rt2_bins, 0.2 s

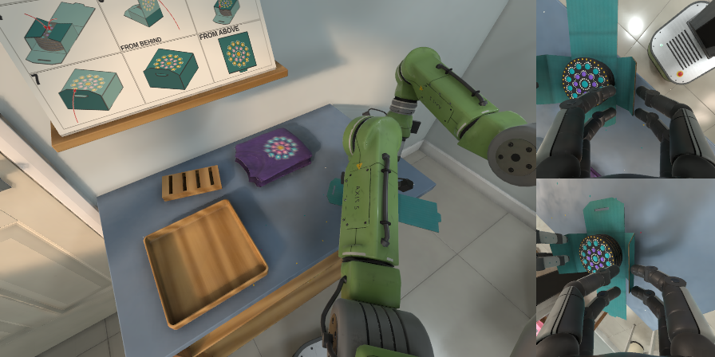R 513 -178 871, -32 26 -91, 72 -56 -41, 15, tips 18 -15 146, 18 15 146, -18 16 147, -18 -15 146. L 413 -49 862, 1 -22 -98, -78 60 -15, 27, tips 19 22 147, 18 -22 147, -18 -22 147, -18 22 146. Base. Camera 159 273 1399, 60 -19 -77, -32 -95 -2

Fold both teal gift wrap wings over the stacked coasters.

0 126 123 129 128 129 128 225 128 128 128 128 128 128 128 128 128 128 128 128 135 137 128 121 154 125 195 128 128 128 128 128 128 128 128 128 128 128 128 128 128 128
